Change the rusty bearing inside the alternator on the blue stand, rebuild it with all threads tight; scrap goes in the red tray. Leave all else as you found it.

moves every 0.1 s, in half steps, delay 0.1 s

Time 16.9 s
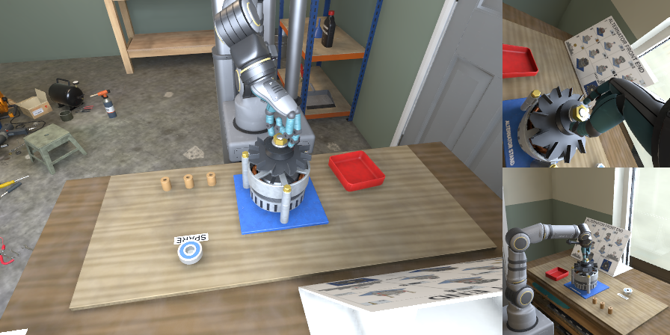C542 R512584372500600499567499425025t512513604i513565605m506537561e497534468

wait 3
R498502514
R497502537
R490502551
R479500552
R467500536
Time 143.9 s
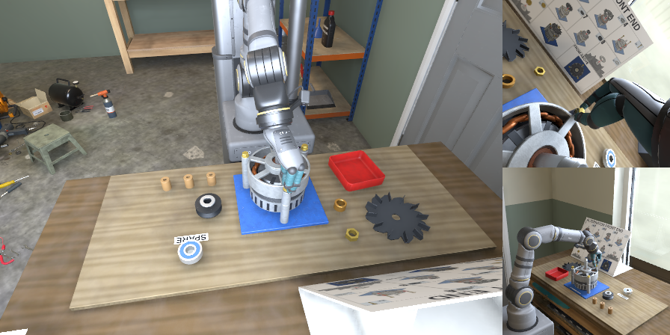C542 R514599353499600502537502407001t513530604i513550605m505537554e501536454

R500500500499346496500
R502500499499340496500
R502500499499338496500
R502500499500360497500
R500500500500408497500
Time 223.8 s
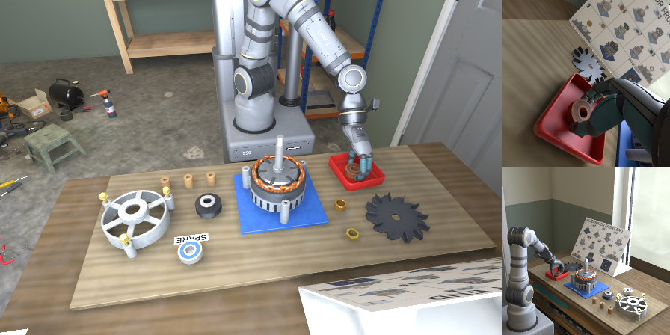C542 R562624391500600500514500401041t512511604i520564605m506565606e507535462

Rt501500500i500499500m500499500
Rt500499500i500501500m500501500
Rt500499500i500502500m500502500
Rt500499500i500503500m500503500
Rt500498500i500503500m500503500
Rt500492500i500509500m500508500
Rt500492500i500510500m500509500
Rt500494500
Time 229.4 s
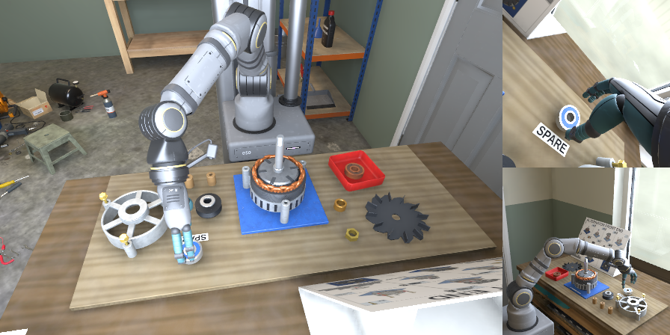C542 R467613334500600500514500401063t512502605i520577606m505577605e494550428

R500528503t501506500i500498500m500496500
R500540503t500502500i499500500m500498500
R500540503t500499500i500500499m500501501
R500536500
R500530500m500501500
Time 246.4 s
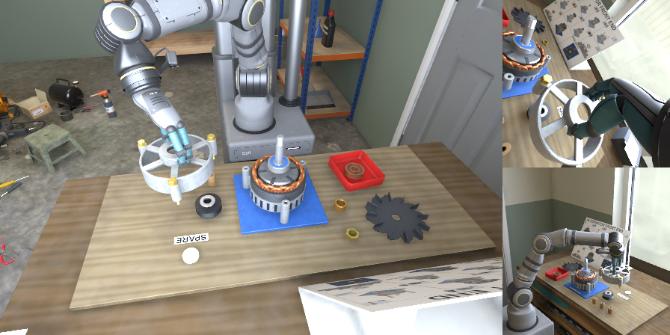C542 R464581361499600500559501420051t512507605i520571605m505571605e493541443

R616426527
R619434528
R624444529502498499500t504535492
R627460529
R627478529
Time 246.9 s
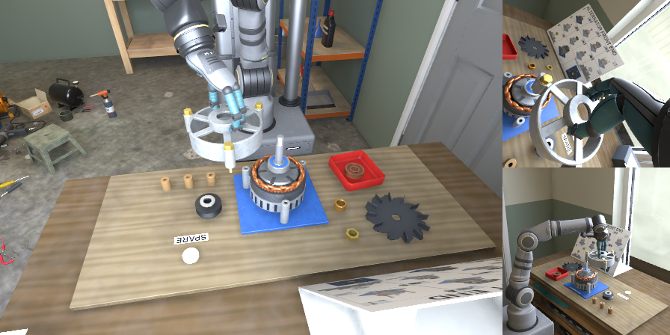C542 R488568367500600500560500420051t513507605i520571605m505571605e497535458

R615508526500498500500
R595536522
R562554514
R533556508
R514538502
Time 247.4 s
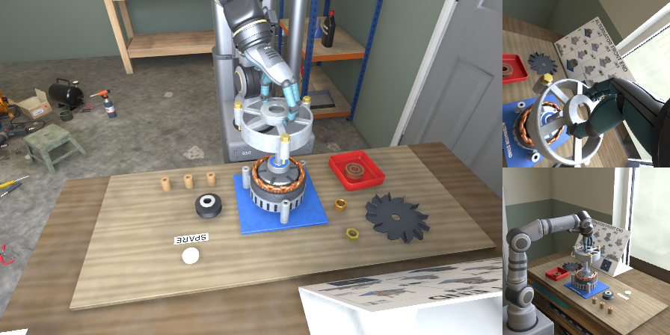C542 R510570372499600500561501421051t514507605i520571605m505571605e496534468

hold
R500504500
hold
hold
hold
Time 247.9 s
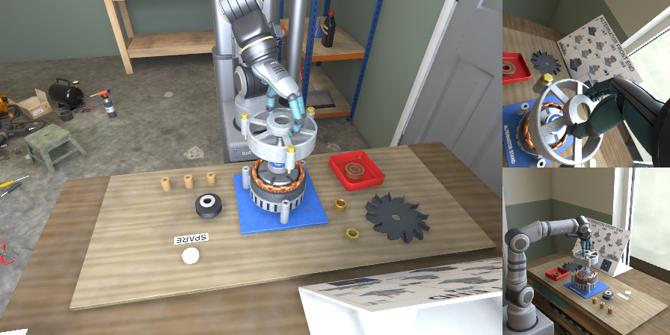C542 R512575372500600500561501421051t514507605i520571605m505571605e496534469

hold
Rt501535492
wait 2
R499496498
hold
R499506498
R499522498498500501500
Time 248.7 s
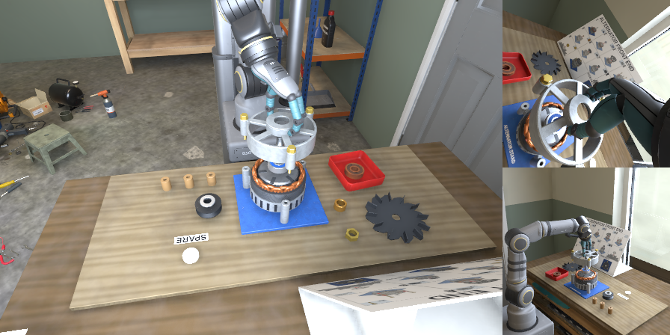C542 R512575372500600500561501421051t513507605i520571605m505571605e496534469

R499538498497500502500
R499550498
R500558500
R500562500
R498560501
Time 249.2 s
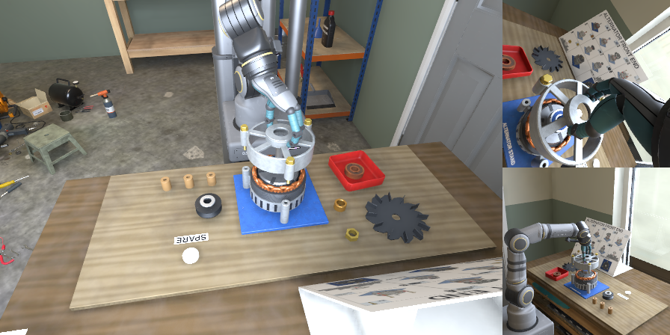C542 R512583372499600499561500421051t513507605i520571605m505571605e496534469

R497552500
R497538500
R499522498
hold
R500500500
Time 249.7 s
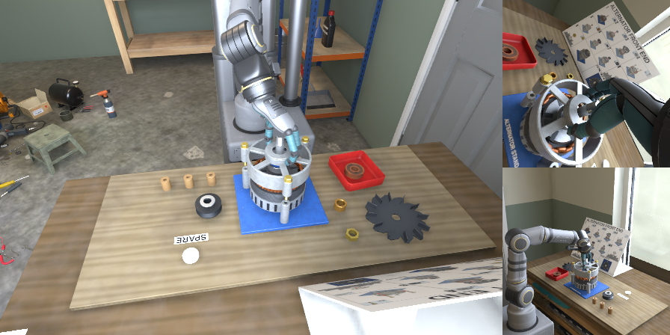C542 R511593372499600499561500421051t513507605i520571605m505571605e496534469

hold
Rt503535492
hold
R500500500500502500500
R500504500
R500508500
R498508501
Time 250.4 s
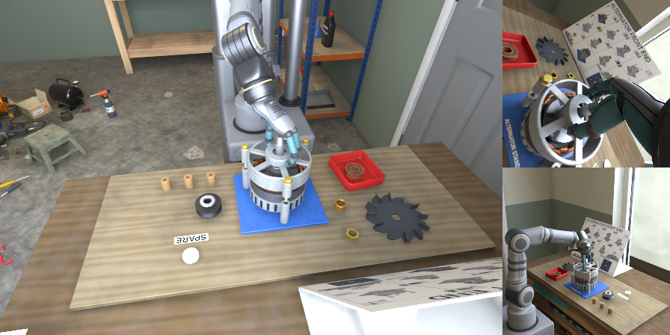C542 R512594372498600499561500420051t513507605i520571605m505571605e496534469

R498510501
R498510501
R500510500
R499510498
R499508498
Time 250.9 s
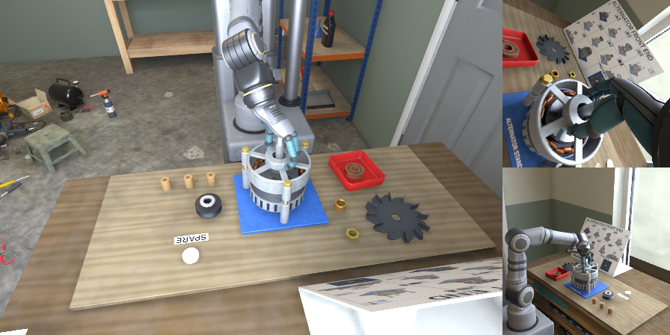C542 R512597372499600499560500420051t513507605i520571605m505571605e496534468

R499510498
R500510500
R500510500
hold
hold
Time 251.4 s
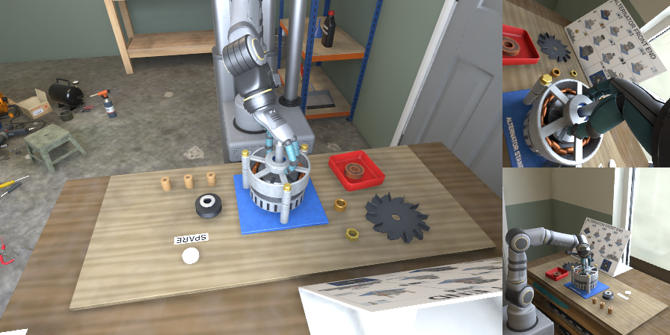C542 R512599372499600499560500420051t513507605i520571605m506571605e497534468

Rt504535492i498481498
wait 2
R499500498t502518498i499491499m500491499
Rt499500500i500500499m500499500
Rt500499500i500501500m500501500
Rt500499500i500502500m500502500
Rt500499500i500502500m500502500
Rt500498500i500502500m500503500
Rt500492499i500508500m500508500
Rm500508500
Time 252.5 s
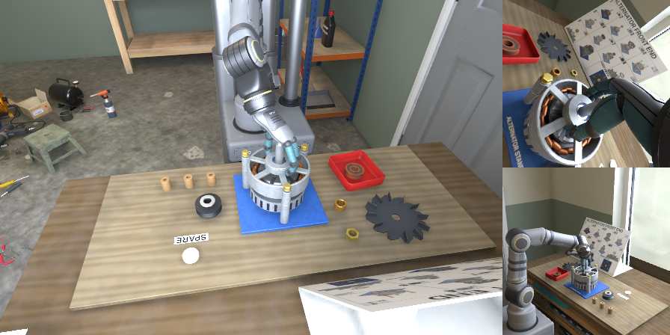C542 R511600372499600499560500420058t513503605i520574605m506574605e497534468

Rt500495500i500505500m500505500
Rt500499500
hold
Rt500501500
hold
R500498500
R500490500
R500476500
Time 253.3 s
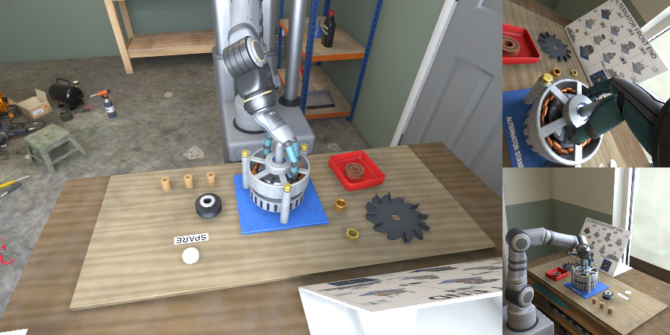C542 R512600372498600499560500420071t513497604i520581605m506581605e497534468

R499466498
R499460498
R499466498
hold
hold
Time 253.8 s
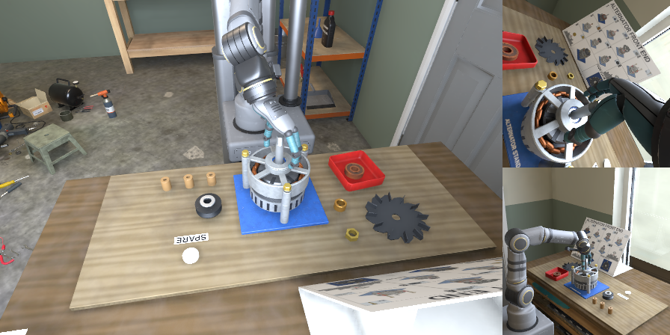C542 R511593372498600499560500420071t513497604i520581605m506581605e496534469

hold
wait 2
Ri499501500m499495499
Rt500497500i497504500m498477493
Rt500494500i494506499m499460475
Rt500493499i494506498m500463462
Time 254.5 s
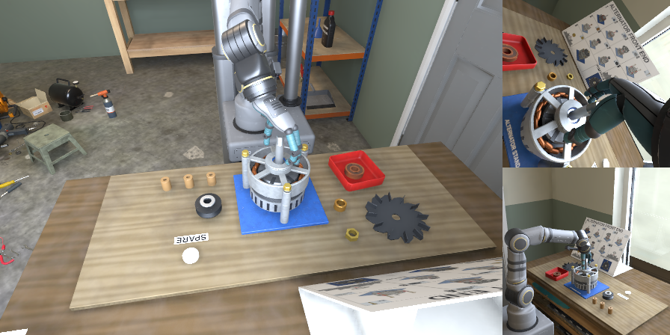C542 R512593372498600499560500420067t513496604i518584605m504566602e496534469

Rt500495499
hold
Rm501497491
Rm501498493
Rm501499494
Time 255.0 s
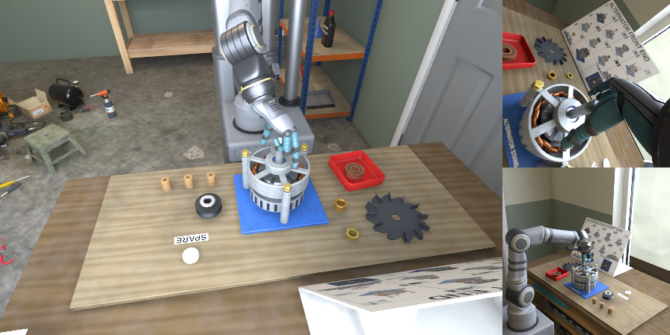C542 R511593372499600499560500420061t513490603i513588603m505537567e496534468

Rm501499494
Rm501499494
Rm500499494
hold
hold
R505474504t500503501i499489502m500499500
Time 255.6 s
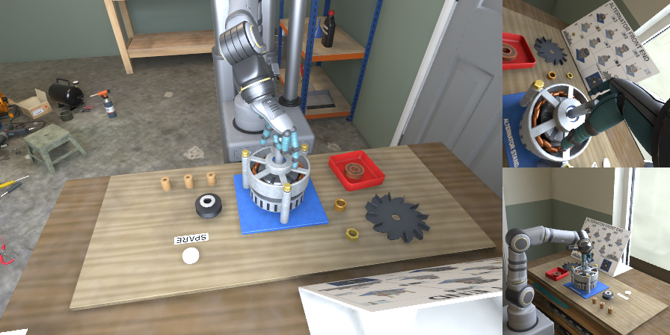C542 R511593372499600500560500420061t513489603i513589603m505537560e496534468

R505448504t500509501i499484502m500500502
R505418504t500511501i500483501
R501404504498496501500t500512500i500487500
R481414508500480500500t500511500i500488500
R459438515500456500500t500512500i500488500
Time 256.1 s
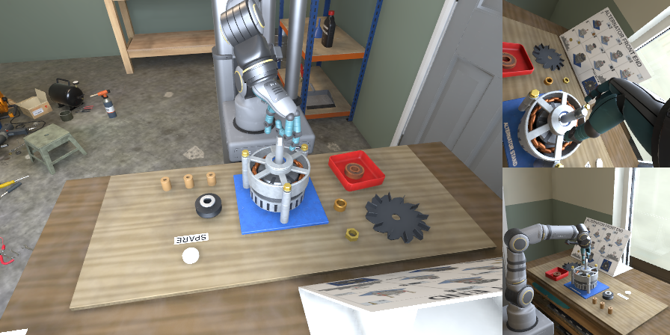C542 R512583372499600499561500420040t513501605i513570605m505537562e496534470

R434478525503428500500t500512500i500490500
R418512530503408498500t500510500i500495500
R421550530503408498500t500510500i500497500
R433574524502422496500t500501500i500497500
R456582517500448497500t501510498i502485497m500500499
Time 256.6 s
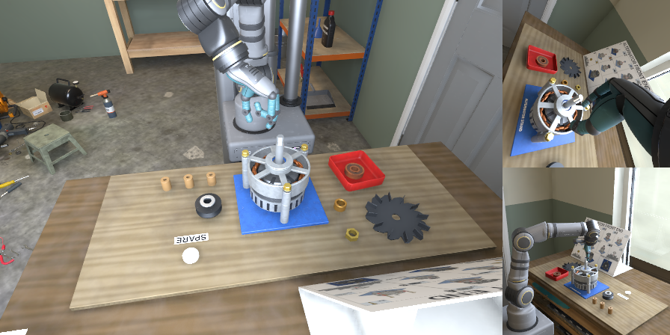C542 R500578377499600500589501455019t513516605i513558605m505537562e497535461

R471572511502468499500t500503500i500499500m500500501
R485546506t501509498i501494498m500499500
R494524502t499500500i499507501m500500501
Rt499499501
R499502498500500500500
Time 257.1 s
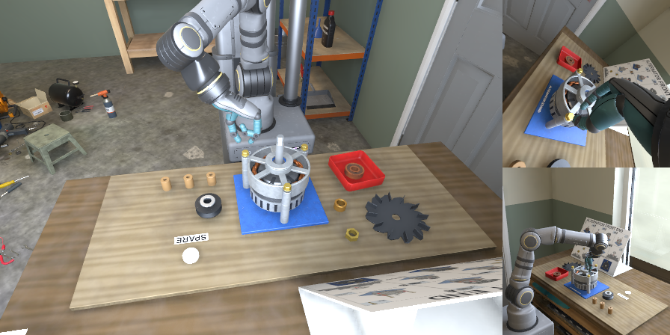C542 R494591380500600500598500479007t513524603i514551604m505536562e498536453

hold
hold
R499508498500524500500
R499518498500548500500
R500526500500568500500
R500528500500574500500
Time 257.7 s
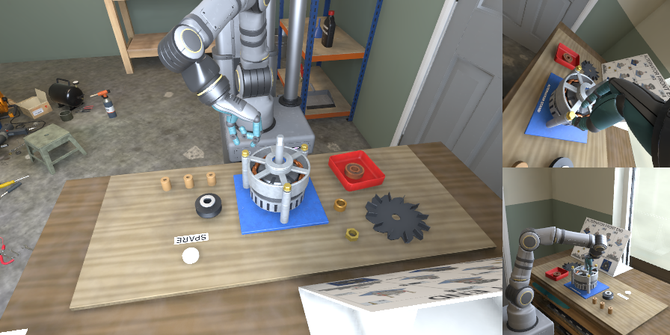C542 R494592379500600500595500469013t512521605i513556605m505537563e498536456

R500528500500556500500
R499526498
R499520498
hold
hold
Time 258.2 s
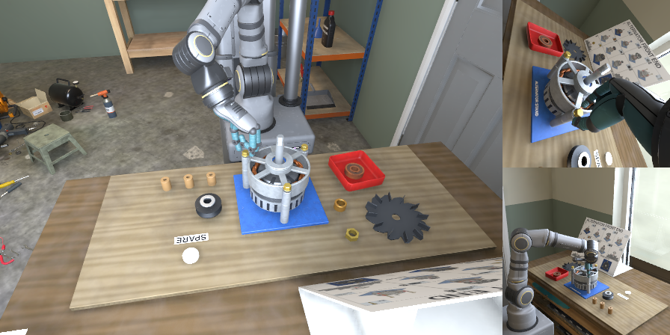C542 R494598379500600501579500439013t512521605i513556605m505537563e496534465

hold
hold
R502500499500492500500t500507499i500496500
R502500499500486500500
R502500499500486500500i500496500
Rt500501500i500496500
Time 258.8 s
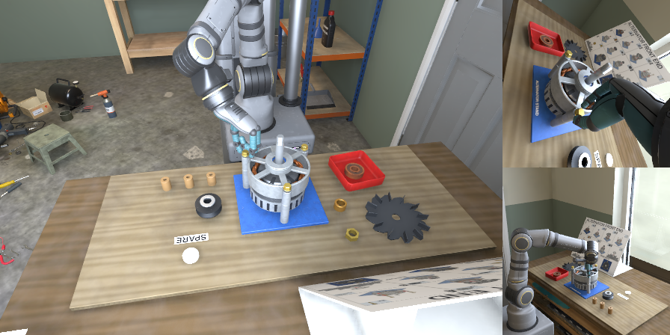C542 R494598379500600500581500441007t512526604i513554605m505537563e496534464

R500500500499500498500t500499500i500496500
R499500498500506500500i500496500
R499500498500512500500i500495500
R500498497500522500500t500502499i500498499
R499500498500556500500t501508498i501494497m500500498
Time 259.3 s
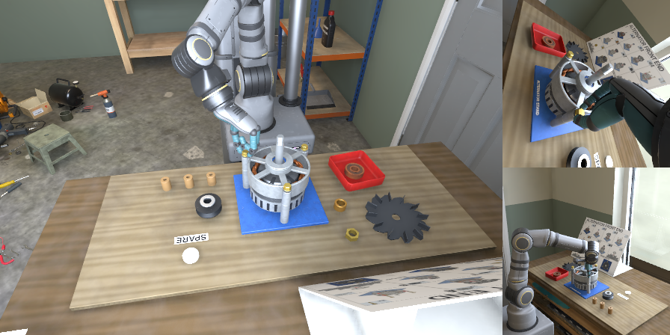C542 R494599379500600500581500442005t512525604i513549606m505537563e496534464

R499500498500592500500t501513497i502490496m500500497
R499498498500620500500t502514496i502488496
R500498500498632501500m500500497
R499498498498634501500i502488495m500500497
R499498498497632502500i502488495
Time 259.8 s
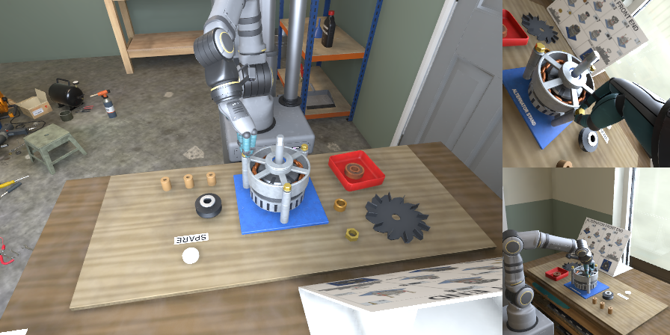C542 R494599379500600502535502406002t512528604i513548605m505537560e494534477

R499498498497630502500m500500497
R500498500497632502500
R500498500498636501500
R500498500498640501500m500500498
R500498500498642504500
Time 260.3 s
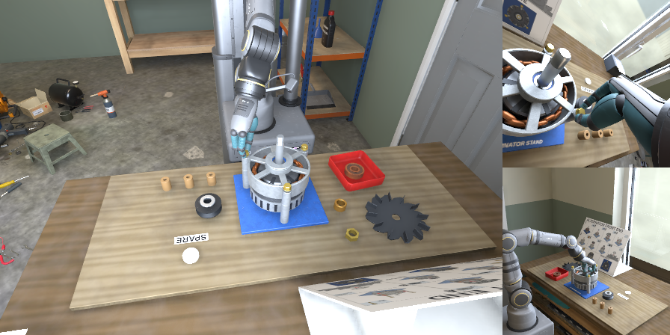C542 R494599380501600501447501415002t511528604i513549605m505537556e504535479

R500498500498642504500
R500498500498616504500m500500498
R500498500500574503500
hold
hold
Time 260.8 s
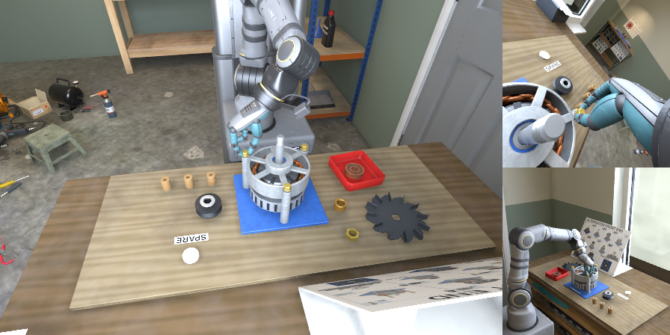C542 R493599380500600499401500485002t511529604i513549605m505537553e501535461

hold
hold
R502498499502492499500t503508498i502491497
R502498499502476499500t501502499i501497499
R500496497502434499500t500499500i500501500
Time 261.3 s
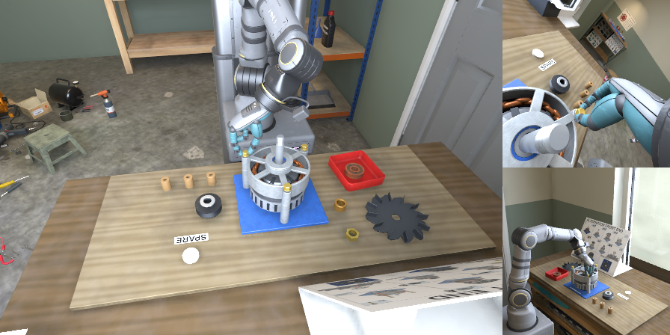C542 R493599380500600500401500489002t512528604i513549605m505537553e500535460

R499494498500392500500i499501500
R499492498500360500500t499498500i499501500
R500492500500348500500t500497500i500502500
R499494498497352500500t500495500i500503499
R498496497497360500500t500497500
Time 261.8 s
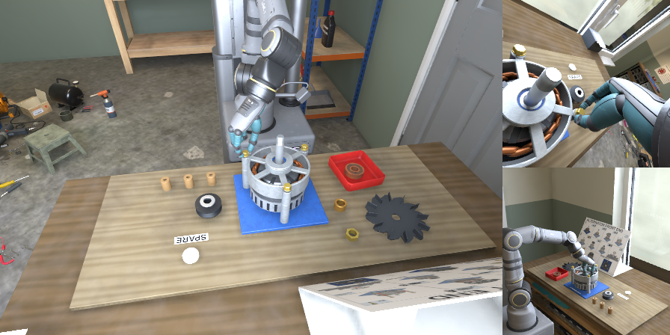C542 R494598380501600502431502428007t512526604i513553606m505537553e505534476

R498496497496368498500i500502500m500500501
R498496497497372500500i500502500m500498503
R498498497499370498500t501499500m500500505
R500500497499362498500i500501500m500500504
R500500497500352497500m500500503
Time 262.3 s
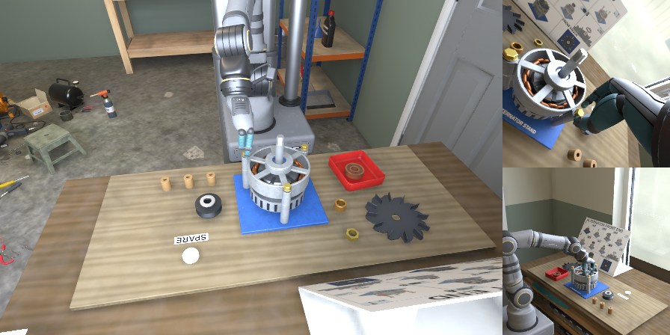C542 R494597380499600501517501401010t512523604i513556605m505536556e496535480

R500500497498344497500m500500502
R500502497498340497500m500500502
R500504497499338496500m500500502
R500506497499348496500m500500502
R500506497502388496500m500500502
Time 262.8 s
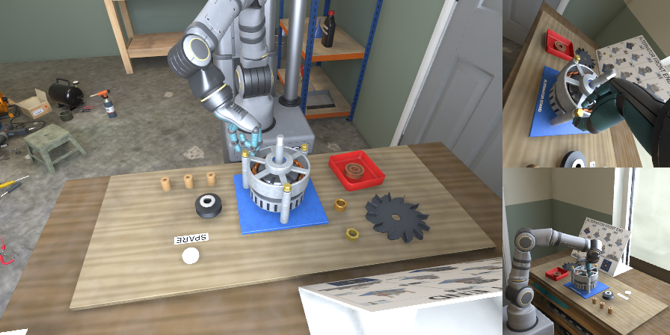C542 R494598380498600500594502466011t512522604i513557605m505536559e498535456

Rm500500502
hold
hold
R500500500502498499500
hold
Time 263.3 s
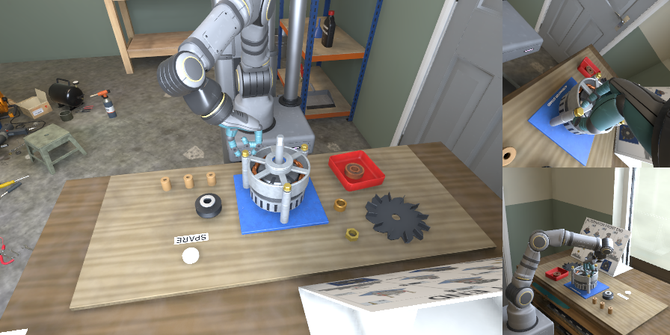C542 R494599379500600500599500514011t512522604i513557605m505536562e499540443

R500500500
hold
R498500501500492500500t500503500i500496500
R498500501500480500500
R498500501500474500500i500496500
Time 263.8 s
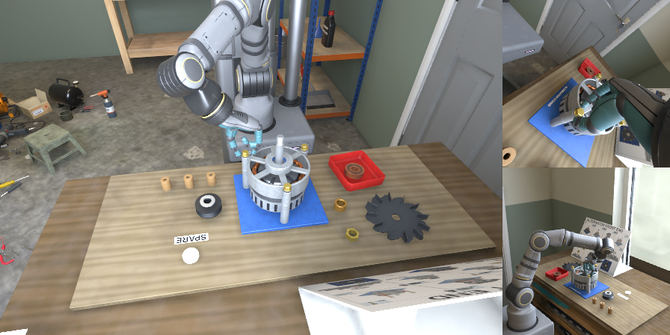C542 R494599379500600500599500516009t513524604i513555605m505536562e499540443

Rt500503500i500496500
R500500500500492500500i500496500
R500500500500502500500t500503501i500496500
R500498500500514500500i500495500e507496507
R500498500500528500500t500502499i500497499
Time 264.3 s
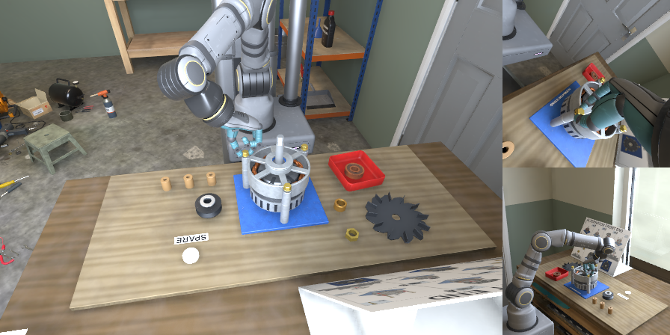C542 R494599380500600500597500525004t513526605i513550606m505536562e499541441

R500500500500558500500t501507497i501492497m500500498
R499500498500598503500t502512495i502488495m500500497
R497498500498632501500
R497498500500650500500t502513496m500500497
R498498501499656498500i502488496m500500497
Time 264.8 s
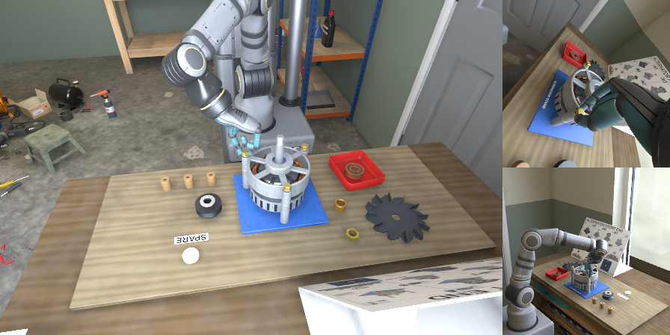C542 R494599379499600500595501469002t512527604i513548605m505536559e499537452

R500498500499654498500
R500496500497648500500m500500497
R499498498497640500500
R499498498497634502500
R499498498497630502500t503511497i502487495m500500498
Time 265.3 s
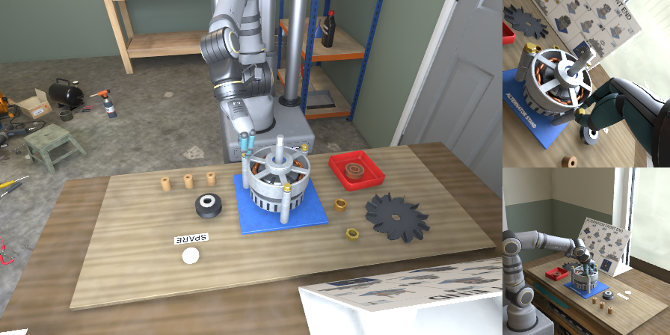C542 R493599380500600502522502402002t511529603i513549606m506536555e493534478

R499498498497630502500
R499498498497634502500
R500498500500642503500
R500498500500652503500t503511497m500501499
R500498500498658504500
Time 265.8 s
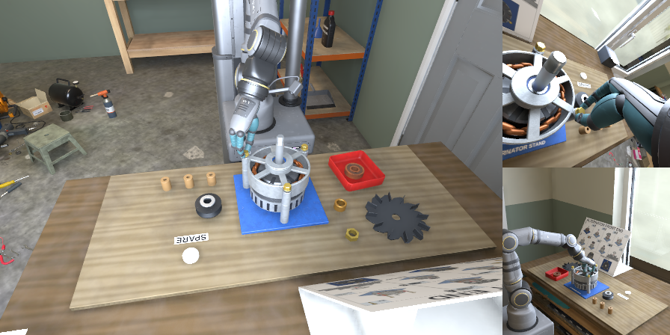C542 R493599380502600501435502424001t512529604i513550606m506537554e503534479

R500498500499644506500
R500498500499598506500
hold
hold
hold
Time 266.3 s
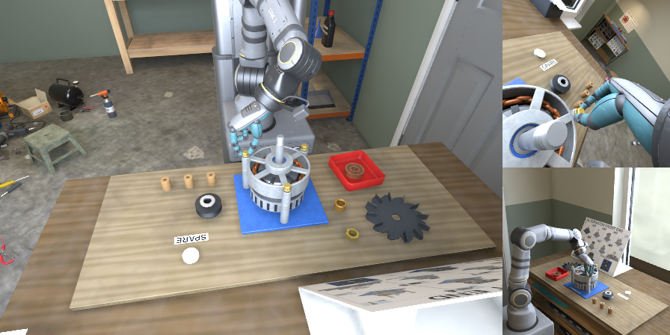C542 R493599380500600500401500488002t512529604i513549605m506538553e501535461

R499500498500502500500
hold
hold
R499498498500492500500t503509497i502489496
R499498498502476499500t501504499i501495499
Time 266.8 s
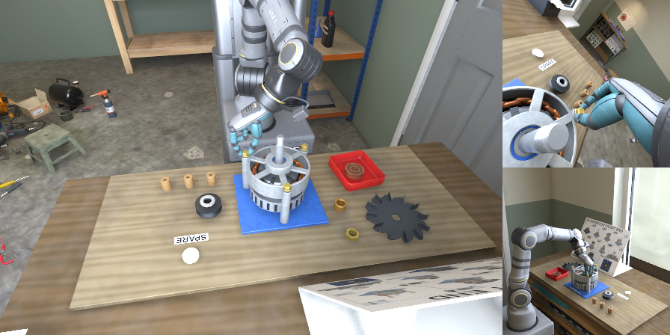C542 R493599380500600500401500490002t512529604i513549605m506538553e500535460

R499496498502434499500t500499500i500501500
R500492497502392499500t500499500i500501500
R499492498500362500500t500498500i500502500
R499492498500348500500t500498500i500502500
R499494498497352500500t500496500i500504500m500500501
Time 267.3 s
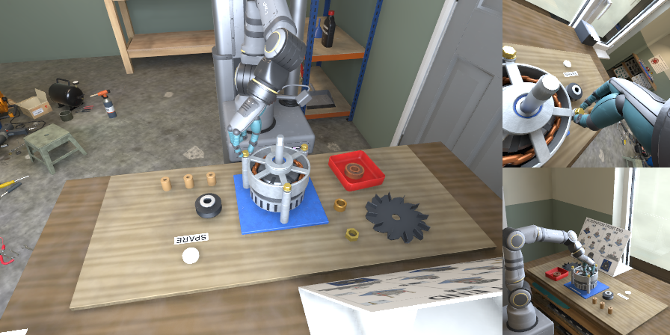C542 R494598380501600502423501436006t512526605i513552606m506538553e503534472

R500496497496360498500t500496500i499505499m500498503
R498496497496368498500m500499506
R498498497497372500500i499502500m500500504
R499498496499372498500m500500503
R500500497499362498500i500499500m500500502
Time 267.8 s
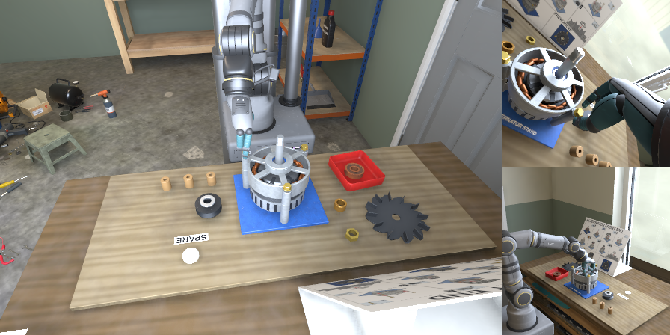C542 R494598380499600501508501400012t512522604i512558605m506536558e498535482

R500498497500352497500
R500500497498344497500m500500502
R502500496498340497500
R502504496499338496500m500500502
R502506499499346496500
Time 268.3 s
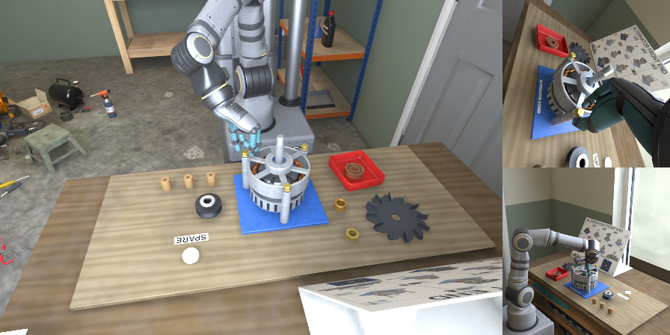C542 R493598380498600500589502455012t512522604i512557605m506536560e496534463

R502506499502388496500m500500502
R501504502502436496500
Rm499501501
hold
hold
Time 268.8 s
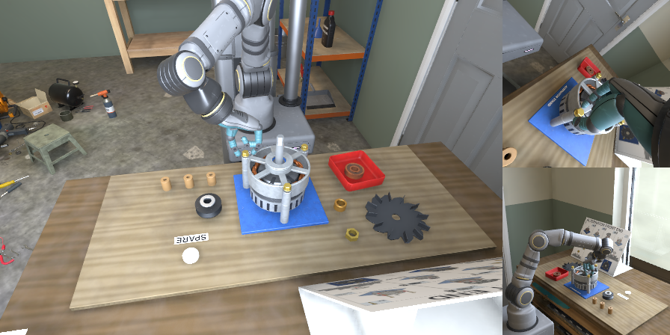C542 R494599380500600500599500514012t512522604i512557605m505536562e500540443

R499500498
hold
R499500498502494499500t500505500i500495500
R500500500500482500500
R500500500500476500500t500505500
Rt501505500i501495500
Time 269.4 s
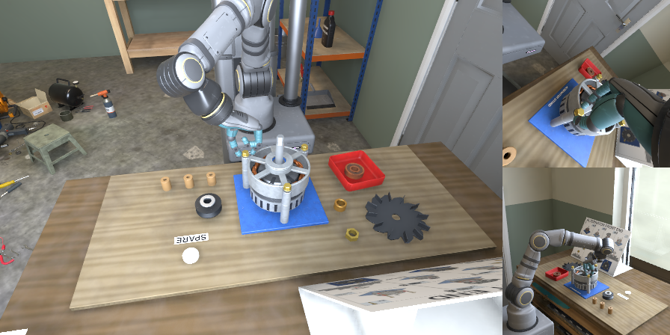C542 R494599380500600500598500518008t512525605i513554605m505537562e500541442

R499500498500492500500t501500500i500495500
R500500500500502500500t500499500i500495500
R500500500500514500500t500504499i500498499
R500500500500526500500t500510497i501493497m500500499
R499500498500556500500t501515495i502489495m500500497
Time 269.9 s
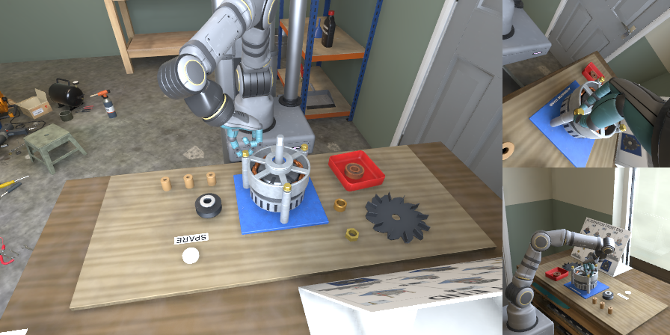C542 R494599380500600500597500523004t513526605i513549606m505537562e500541441

R499500498500596500500t502515495i502488495
R500498500500632500500
R500498500500652500500m500500497
R500498500500656500500
R499498498500652500500
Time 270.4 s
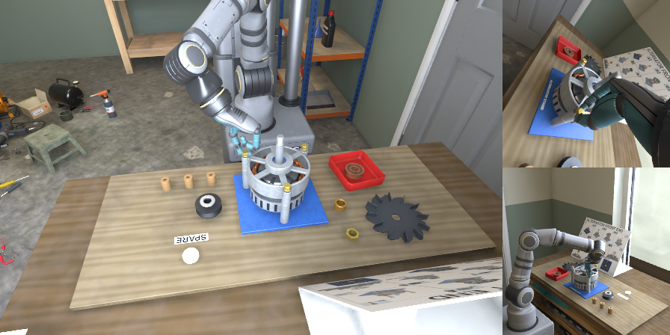C542 R494599379499600501591501459002t512528604i513548605m505537559e498535458

R499496498497646500500m500500497
R499496498497640500500
R499498498496634501500
R499498498497630502500t504513496m500500498
R499498498498630504500
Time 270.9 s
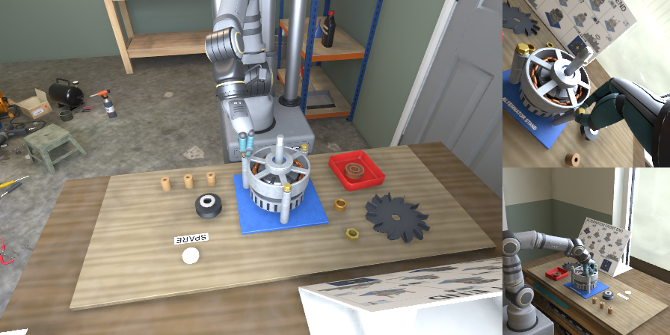C542 R493599380501600502513502401002t511529604i513549605m505537555e495535480

R499498498500634503500
R499498498500642503500t504512496m500501498
R499498498498652504500
R499498498499658506500
R499498498499644506500
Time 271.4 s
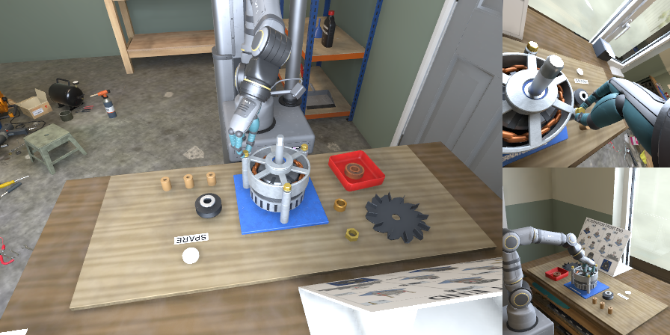C542 R494599380502600502427503431002t512529604i513550605m505538553e503534475

R499498498499598506500
R499498498501552504500
hold
hold
hold
